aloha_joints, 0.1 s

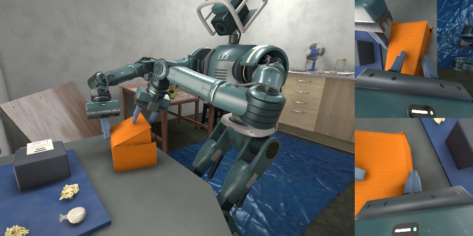R joints 89 5 -97 47 -57 62 -57, 593 71 80, -1 57 -82, 100 1 0, 0. L joints 75 44 -69 114 -104 76 -30, 474 93 124, 31 -37 -88, -93 5 -35, 45. Torso joints 318. Base. Camera 639 764 358, -39 -87 -31, -91 41 1
[1.306, 0.773, -1.209, 1.996, -1.822, 1.326, -0.516, 0.41, 1.546, 0.081, -1.699, 0.824, -0.992, 1.080, -0.998, 0.00, 0.318, 0.000, 0.000, 0.000]

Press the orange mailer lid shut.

[1.296, 0.769, -1.216, 1.989, -1.794, 1.344, -0.502, 0.58, 1.546, 0.081, -1.699, 0.822, -0.992, 1.081, -0.999, 0.00, 0.318, 0.000, 0.000, 0.000]
